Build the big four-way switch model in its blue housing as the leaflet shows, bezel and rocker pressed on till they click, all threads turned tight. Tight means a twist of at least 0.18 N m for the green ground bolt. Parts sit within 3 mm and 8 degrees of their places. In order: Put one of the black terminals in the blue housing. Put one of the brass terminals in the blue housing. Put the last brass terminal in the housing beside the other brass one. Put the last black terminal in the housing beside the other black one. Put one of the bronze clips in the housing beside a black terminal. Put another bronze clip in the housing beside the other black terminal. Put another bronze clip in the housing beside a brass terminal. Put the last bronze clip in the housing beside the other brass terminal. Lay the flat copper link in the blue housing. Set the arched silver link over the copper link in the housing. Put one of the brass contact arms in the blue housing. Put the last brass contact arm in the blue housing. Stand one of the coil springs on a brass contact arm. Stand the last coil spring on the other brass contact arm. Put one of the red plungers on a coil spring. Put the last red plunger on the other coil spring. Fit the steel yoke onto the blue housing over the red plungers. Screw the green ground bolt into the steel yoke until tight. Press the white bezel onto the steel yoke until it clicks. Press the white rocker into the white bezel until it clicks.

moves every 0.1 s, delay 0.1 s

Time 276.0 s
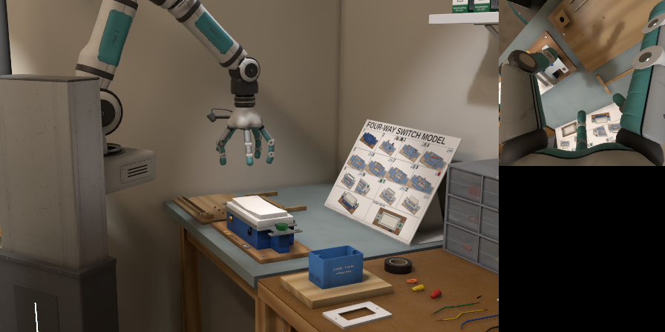C512 R494586705501600500591499541120t500432647i613463629m540555646r460555646l390465632e425461664

hold
hold
hold
hold
hold
hold
hold
hold
hold
hold
hold
hold
hold
hold
hold
hold
hold
hold
hold
hold
hold
R500499499
done
